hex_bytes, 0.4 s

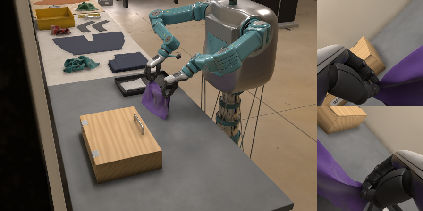R -35 767 1678, -10 99 -6, -88 -11 -47, 0, tips 16 43 123, 21 56 125, 4 54 124. L 43 767 1484, -24 97 -9, 91 26 34, 0, tips 15 -43 122, 21 -55 124, 4 -54 124. Base. Camera 1736, 0 48 87, 100 0 0

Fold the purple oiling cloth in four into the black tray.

7AC96071E7A17EE872FFF8008008008008008008008008008066577667CA801801FFF800800800800800800800800800800800800
